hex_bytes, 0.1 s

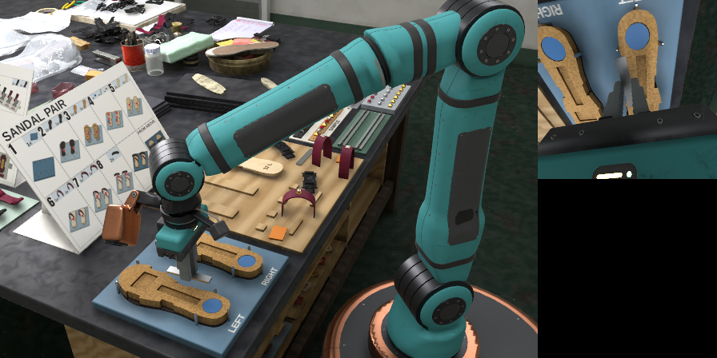R -158 721 781, 0 100 0, -35 0 -94, 14. Camera 805, -1 55 83, 100 1 0

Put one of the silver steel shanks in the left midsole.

7E584083D7FD801835E9B
